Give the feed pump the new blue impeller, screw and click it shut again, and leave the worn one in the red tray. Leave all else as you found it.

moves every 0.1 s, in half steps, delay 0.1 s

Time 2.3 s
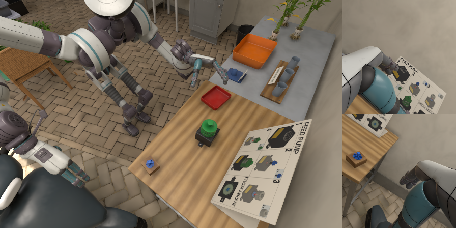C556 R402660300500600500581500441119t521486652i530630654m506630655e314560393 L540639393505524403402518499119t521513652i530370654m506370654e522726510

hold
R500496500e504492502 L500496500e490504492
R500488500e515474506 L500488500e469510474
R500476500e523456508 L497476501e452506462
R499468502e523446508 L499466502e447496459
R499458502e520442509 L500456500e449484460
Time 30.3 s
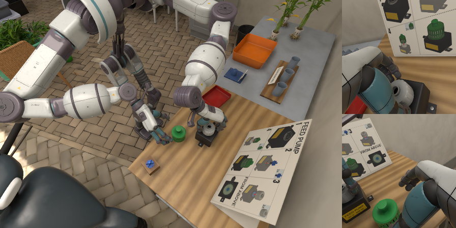C556 R491682356567574505508500400108t521494653i530622655m506622654e343628350 L543679354500600501402500520067t521486653i530398654m506398655e561601459

L499498502499606502500e561468588
L498500504498606504500
L499498502498602504500e548480583
L499500502498596504500
L500498500496588503500e527478554
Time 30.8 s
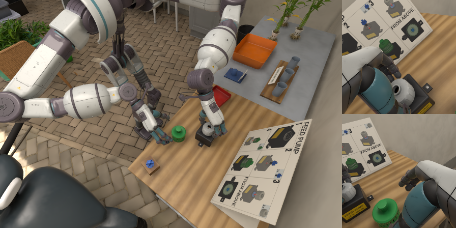C556 R491682356567574505508500400108t521494653i530622655m506622654e343628350 L542679355501600502451499587066t521485654i530398654m506398655e574594479

L502500501496576503500e517464535
L500498500498564504500
L502498501500558504500
L502498501500556504500
L503498499499554502500e502514505
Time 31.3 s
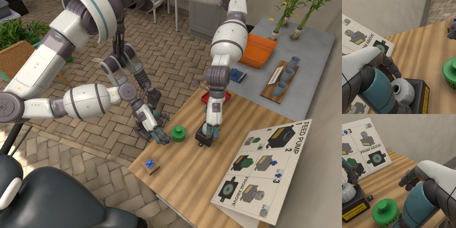C556 R491682356567574505508500400108t521494653i530622655m506622654e343628350 L542679355501600501510499600066t521485654i530398654m506398655e577589485

L501500498499552502500
L498500499499552502500e498564504
L500502500499554502500e496586500
L502502501499560502500
L502502501502566501500
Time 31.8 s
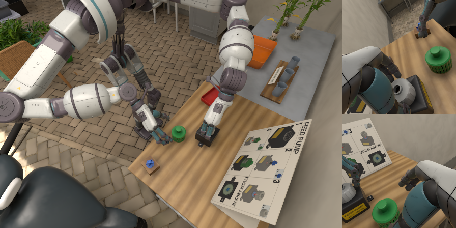C556 R491682356567574505508500400108t521494653i530622655m506622654e343628350 L542679355500600500557500582066t521485654i530399654m506398655e576605484

L500498500502570501500
L500500500500578500500e462528433
L498502499500588500500
L499500497501596498500e436500396
L500504500504602497500
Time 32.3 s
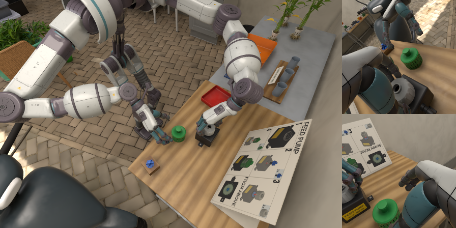C556 R491682356567574505508500400108t521494653i530622655m506622654e343628350 L542679356500600499598501520066t521485654i530399654m506399655e564612467

L500500500502606496500e413480381
L498498499502602496500
L500496500504566497500
L500498500505526496500
hold
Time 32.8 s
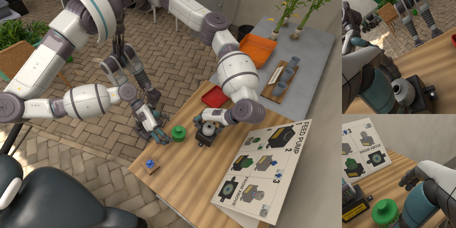C556 R491682355567574505508500400108t521494653i530622655m506622654e343628350 L542679355499600499588501453066t521485654i530399654m506399655e548609446

hold
hold
hold
hold
L498502499
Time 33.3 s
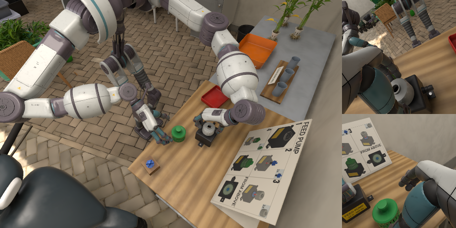C556 R491682356567574505508500400108t521494653i530622655m506622654e343628350 L543678355500600500588500453066t521485654i530399654m506399655e547609445

hold
hold
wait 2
Lt500498500i500503501m500503500
L500502500t500496500i500505501m500505500
Li500505500m500505500
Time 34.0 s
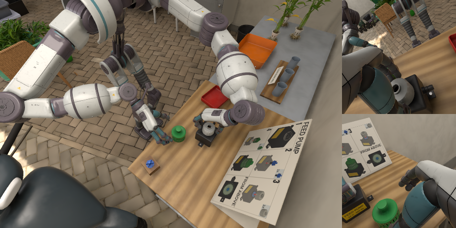C556 R491682356567574505508500400108t521494653i530622655m506622654e343628350 L543679355501600500588500453064t521484654i530400655m506400655e547609445

Lt500496500i500505500m500505500
Lt500496500i500506500m500505500
Lt500496500i500501500m500506500
Lt500500499i500501499m500501499
L500500500500492500500t501487498i500509499m500504499
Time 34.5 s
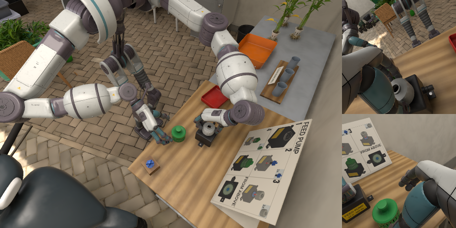C556 R491682356567574505508500400108t521494653i530622655m506622654e343628350 L542679356501600500588499453055t521480653i530405655m506406655e547609445

L500500500500456500500t502473495i500518497m500508498e541504541
L501500498500418500500t503464491i499523495m500512497
L502500501499398502500e587516607
L502498501497394501500t503464491i499525494m501513497
L501498498497400501500e574502610
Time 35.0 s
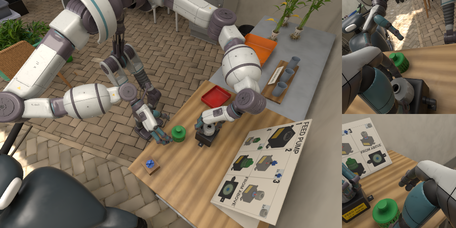C556 R492682356567574505508500400108t521494653i530622655m506622654e343628350 L542679356502600501596498529050t521478653i531407655m505408654e564612465

L501498498497406501500
L501498498497414501500e550464580
L501498498496424503500e536446559
L501498498497430501500
L499498497497436501500
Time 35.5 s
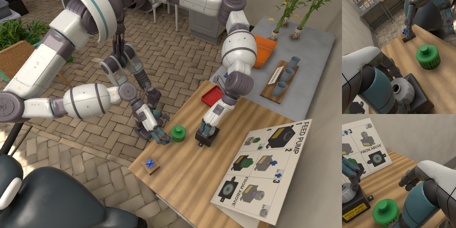C556 R492682356567574505508500400108t521494653i530622655m506622654e343628350 L542679355500600501556499583050t521478653i531408655m506409655e575602483

L499498497497442501500
L500498496498446499500
L500498496500448500500e502462501
L499500497500446500500e503510506
L499500497500442500500e503556511
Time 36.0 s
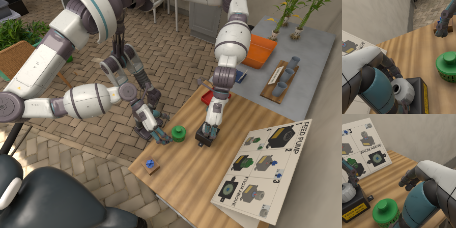C556 R491682356567574505508500400108t521494653i530622655m506622654e343628350 L542679355500600501508499600050t521479653i531408655m506409655e577592485

L499500497500438500500e498584508
L500500496500430500500e489600499
L502500496501418498500e479582477
L502500496501406498500
L500500496502398496500t506463490i498523494e461526430
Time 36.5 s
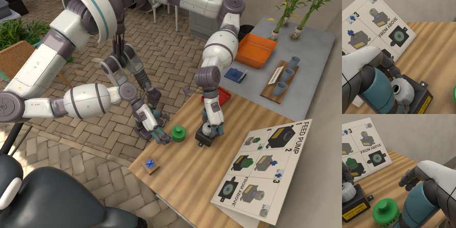C556 R491682356567574505508500400108t521494653i530622655m506622654e343628350 L542679355498600500442499582050t520479653i531409655m506409655e573612482

L500498496502396496500
L500496496504394497500e445508406
L502496496504394497500e437504403
L500494496504394497500e433504406
L499494497503394499500e433476406
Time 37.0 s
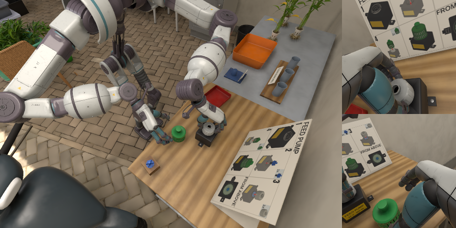C556 R491682356567574505508500400108t521494653i530622655m506622654e343628350 L543679355499600498401499489050t519479653i530409654m505409655e559616461

L499492497503394499500e433470410
L499490497505404498500e438462422
L497500501506440501500e460474453
hold
hold
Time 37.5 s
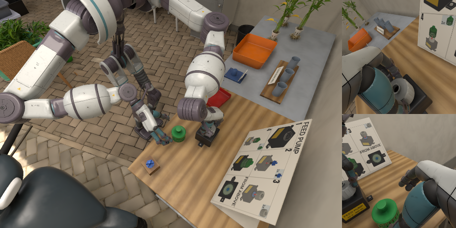C556 R491682355567574505508500400108t521494653i530622655m506622654e343628350 L543677354500600499422499438050t521479653i530408655m506409655e548609446

L500502504
hold
hold
Rm500498500
Rt500498500i497502500m500480496
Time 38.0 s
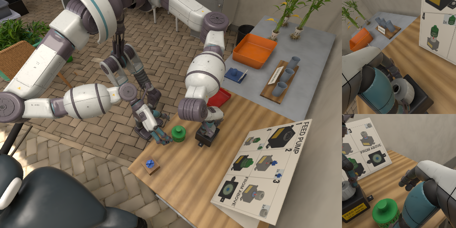C556 R491682355567574505508500400108t521494653i530622655m506622654e343628350 L543677354500600500421500438050t521479653i530408655m506409655e548609446

Rt500495499i494505499m501447476
Rt500494498i493506498m502441454
Rm502459452
Rm502485469 L500500500
Ri499501500m501496488
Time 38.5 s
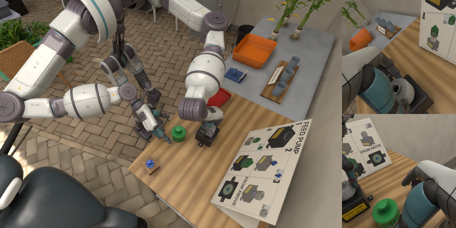C556 R491682356567574505508500400084t521487652i522629653m508555602e343628350 L543677354500600500421500438050t521479653i530408655m506409655e548609446

Rm500498492
Rm500500494
hold
hold
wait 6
Rt501510502i500497501 L500484500e503484499
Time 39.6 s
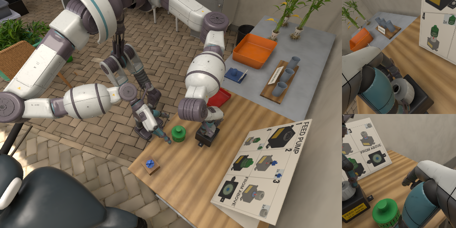C556 R491682356567574505508500400085t521487651i522630653m508555593e343628350 L543677354500600500421500438050t521479653i530408655m506409655e548609446

R503500499t500513502i499494502 L499464502e508466502
R512490500t500515501i499491501 L503444506496502498500e518454510
R525482500502498501500t500512500i500489501 L508440518494508499500e532452525
R549466498504494502500t500511500i500490500 L522446539488516498500e561448559
R572456494506492501500t500510500 L531462560480526498500e582440591
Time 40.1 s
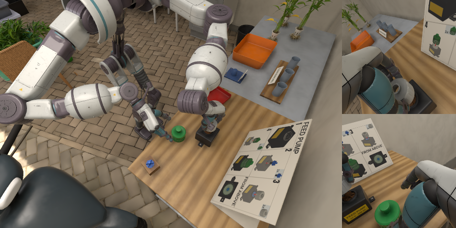C556 R495679355567574507509501400060t521505653i521616656m508555593e347633349 L544666357501600496419498441050t521479653i530408655m506409655e556597452

R591458493508490502500t500511500i500494499 L538474571478530499500e587446612
R600466493508490502500t500511500i500492500 L539472574478530499500e580460620
R598486492506490501500t500510500i500490500 L536476575479530497500e572478626
R591498493506490501500t500508500i500490500 L536472572477530496500e565484631
R569502495504492500500t500501500i500490500 L537470570476530498500e556484638
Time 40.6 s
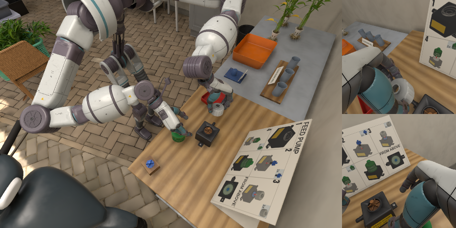C556 R520672354564575518518508402037t521521653i521603655m508555593e371649347 L553658375500597476406492467050t521479653i530408655m506409655e576587484

R545504497504496500500t500501500i501490500 L537476573478530499500e549508643
R521500500t500502500i500495500 L537470573477530496500
Rt500499500 L537474573477530496500
R498500499498500499500t501507499i501492499m500500498 L536474572476532498500
Rt500501500i500498500m500499500 L536474572476532498500e508508664
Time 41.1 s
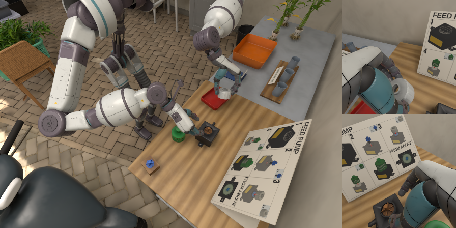C556 R528672353563574522521511403030t521523653i522593655m508555593e376652347 L563650393493590456400491497050t522479653i530408655m506409655e586590524

Rt500503500i500496500 L538474571476530498500e496506665
Rt500498500i500502500m500500501 L541474571477530496500e485508661
Rt500499500i500501500 L540476568477530496500e475512653
L538478564476528498500e467510642
L529482550480522498500
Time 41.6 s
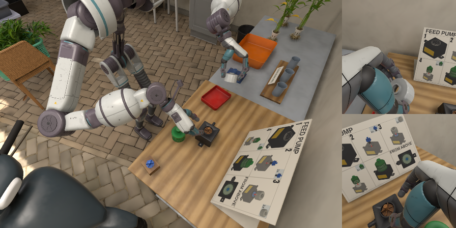C556 R528672353563574522521511403027t522525653i522591655m509554593e376653347 L572643411481579442404497527050t522479653i530408655m506409655e582591565

L520486534487514499500
hold
L504500500
hold
R500500500
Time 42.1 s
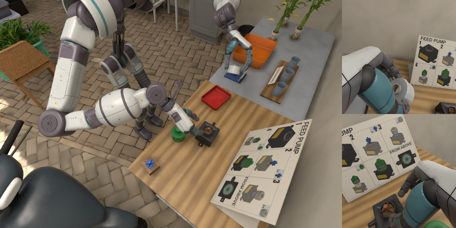C556 R528672353563574522521511403027t522525653i522591655m509554593e376653347 L575640417476575438406500535050t522479653i530408655m506409655e579592574

hold
hold
L501500503
R500500500
L502500501
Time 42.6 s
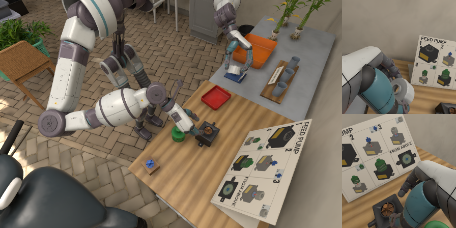C556 R528672353563574522521511403027t522525653i522591655m509554593e377653347 L575640417476575438406500535050t522479653i530408655m506409655e579592574

hold
hold
hold
R511506501t500503500i500496500
R523512499t500505500i500495500
R537522500i501495500
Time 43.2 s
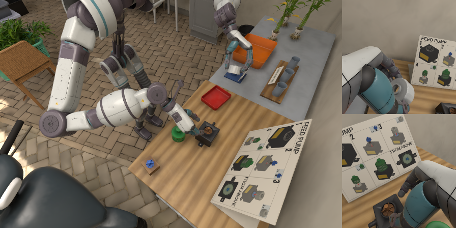C556 R530673353563574522521511403023t522528653i522588655m509554593e379655348 L575640417477575438406500535050t522479653i530408655m506409655e579592574

R546530500t500504500i501494500
R541532504t500503500i501495500
R528526507t500503500i500495500
R517520507t499504500i500495500e514510508
R511514504i500495500
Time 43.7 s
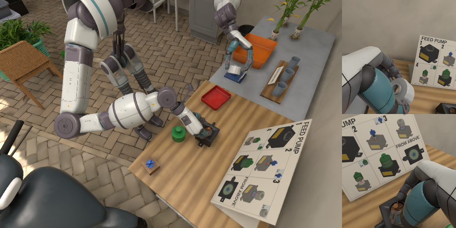C556 R539680354563574522521511403014t522533653i523580655m509554593e387661351 L576641417476575438406500535050t522479653i530408655m506409655e579592574

R506508501t500504500i501495500
Rt500504500i500495500
Rt500504500i500499500
Rt500504500i500501500
Rt500504500
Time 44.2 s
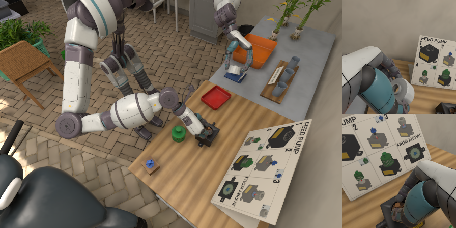C556 R540681355563574522521510403005t522540653i524576655m509554593e388662351 L575641417476575438406500535050t522479653i530408655m506409655e579592574

Rt500504500i500501500
Rt500504500 Lt503463490m501512496
Rt500504500
Rt500502499i500497499 L500500500
Rt501505498i501492498m500500497
Rt501509497i502488497m500499496
Rm500499496
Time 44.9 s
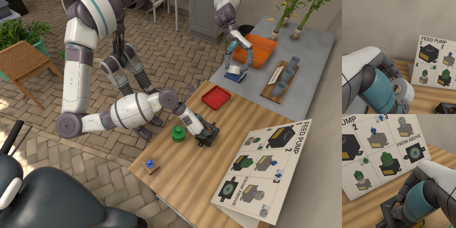C556 R540681355563574522521510403002t522543653i524576655m509554591e388662351 L575640417476575438406500535050t521479653i530408655m506409654e578592574

Rt501510497i501488496m500500496
Rm500500496
R500498500m500500496
R499486502m500500496
R499470502
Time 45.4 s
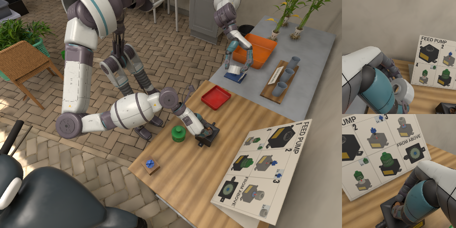C556 R540681355563574522521510403000t522545652i524573654m509554585e388662351 L575641417476575438406500535050t521479653i530408655m506409654e578592574

R500448500t501505499i501495499m500500496
R502434505t500502500i500498500e518480480
R510436531500496500500m500501498e531486485
R521452562502490501500t500503499e545502497
R528472586502488501500t501504499i501496499m500501501e552518508
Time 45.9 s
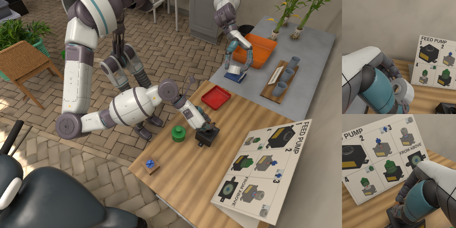C556 R541667359563574523523511403000t521544653i524573655m509555580e395659348 L575640417476575438406500535050t521479653i530408655m506409654e578592574

R531494597500488500500e555528517
R534506601500486500500e556534522
R534506601500486500500e560532524
R531508601500486500500e561532527
R531508601501486498500e559530530
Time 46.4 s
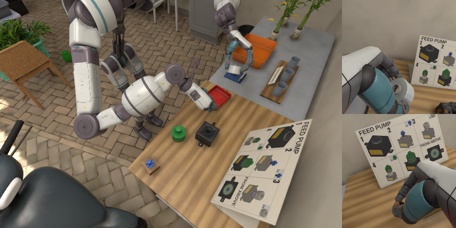C556 R550666386560574531534511407000t522545653i524573655m509555581e411667354 L575641417476575438406500535050t521479653i530408655m506409654e579592574

R533510602502486501500e560528533
R534512601500486500500e560528536
R532522595500486500500e552530538
R528540586500488500500i500495499e538532539 Lt505463490i498523494
R518562558501492498500i500496499e508530532
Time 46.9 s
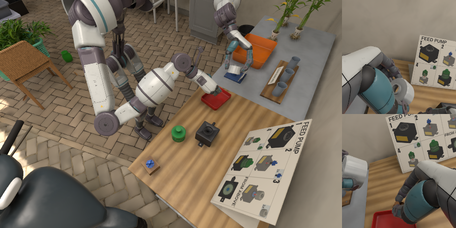C556 R559672415555574538547511412000t522545653i524573655m509555581e425675364 L576641417476575438406500535050t521479653i530408655m506409654e579592574

R507584529i500495499e479528525
R501578507502498501500t501506498i501494498m500500499
R500554500t501507498i501493498m500500498
R498538499t501508498i501492498
R500526500t500504499i500496499
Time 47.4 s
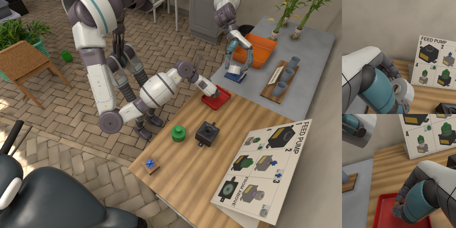C556 R560688419554574540549511413000t522545652i524573655m509555580e420681368 L575640417477575438406500535050t521479653i529408654m505409654e579592574

Rt500503499
R500504500m500500501
Rt501505499
Rt500504499i500497499
hold
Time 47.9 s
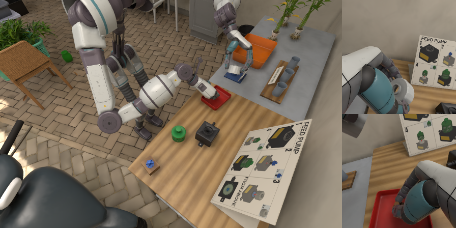C556 R560690419554574540549511413000t522544653i524572655m509555580e420681369 L575640417476575438406500535050t521479653i529408654m505409654e579592574

Rt500501500i500499500
R501504498t500499500i500500499
R501502498i500501500
R500500500t500499500
Rt500499500i500501501
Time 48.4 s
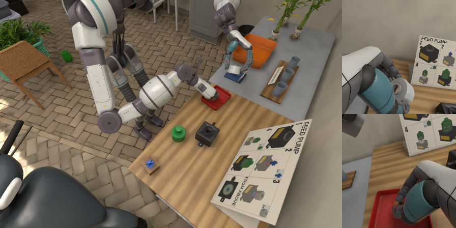C556 R560690418554574540549511413001t522543653i524574655m509555581e420681369 L575641417476575438406500535050t521479653i529408654m505409654e579592574

R500496500t500497500i500503500
R494484494t500493500i499507500m500500502
R485468490t500490500i499510499m500498505e494484483 Lt503463490
R474452481t500488500i498511500m500500504e489476474
R464440474498502499500t500488500i499511500m500498506e483474468
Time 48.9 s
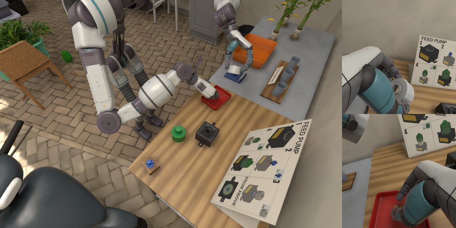C556 R558685417554574540549511413013t522535653i523582655m509554584e418678366 L576640417476575438406500535050t521479653i529408654m505409654e578592574

R448448458500508500500i499507500m500498505e464474466
R436458442500512500500m500499505e443472466
R426470432500516500500m500502504e424470467
R420478426500518500500m500502503e416468470
R419482423499518502500e412464470
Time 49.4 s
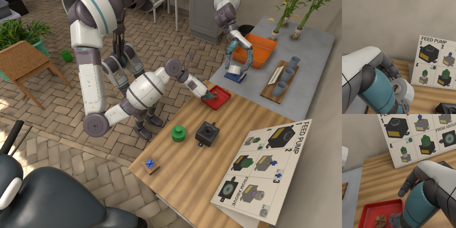C556 R540673400559574533538511408028t522525653i522591655m509554592e402671357 L575640417476575438406500535050t521479653i529408654m505409654e578592574

R419486423501518503500e408458472
R421490424502520501500e404452475
R419494423500520500500e401446477
R418496425499520502500e399438481
R419498423499520502500e400428483
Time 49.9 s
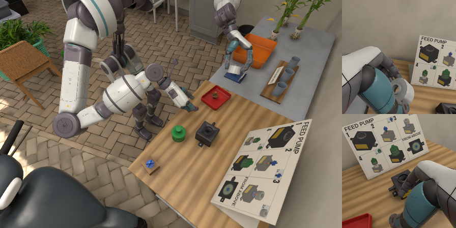C556 R520671382563574523522511403028t522525653i522591655m509554592e375657350 L575641417476575438406500535050t521479653i529408654m505409654e579592574

R419500423500520500500e401418484
R419504423499520502500e403410485
R421500424499520502500e410394485
R421498424500520500500e418376487
R421502427500520500500e427364487
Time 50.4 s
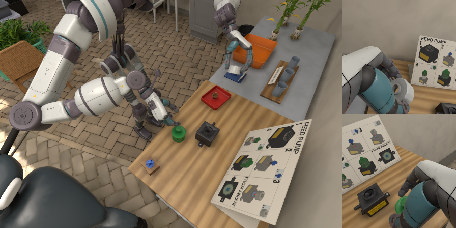C556 R496671358566574510502512401028t522525653i522591655m509554592e350630347 L575641417476575438406500535050t521479653i529408654m505409654e579592574

R425500429499518502500e446348486
R430502432499518502500e468334484
R433508436499518502500e485332490
R430514432499518502500e497344496
R425524429501518503500e503368504
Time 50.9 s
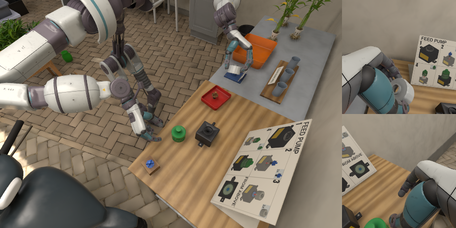C556 R479672342567574500488511401028t522525653i522591655m509554592e342587344 L575641417476575438406500535050t521479653i529408654m505409654e579592574

R424526426500520500500
R425534429500518500500 Lt502463491
R437532440501516503500e492464510
R457524458501512503500e484494509
R476514478e486512508
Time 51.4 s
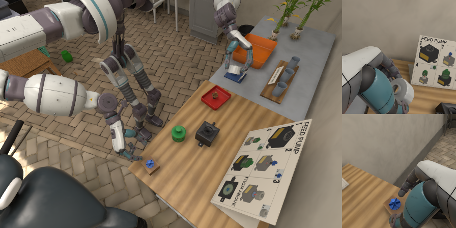C556 R459680323566574489472511405028t522525653i522591655m509554592e341570346 L575640417476575438406500535050t519479653i529408654m505409654e578592574

R490506492
R498500499499502502500
hold
hold
R508506493t500503500i500497500 Lt505463490
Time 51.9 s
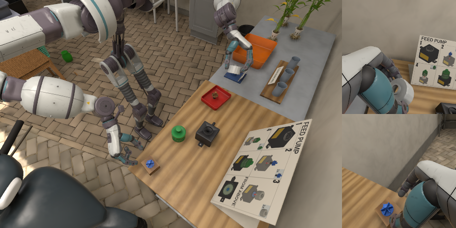C556 R458680322565575488470511405028t522525653i522591655m509554592e340571347 L575640417476575438406500535050t519479653i529408654m505409654e579592574

R518512487t500505500i500495500
R533520482
R541528479t500504500i501495500
R536530484t500503500i501495500
R525524491t500503500
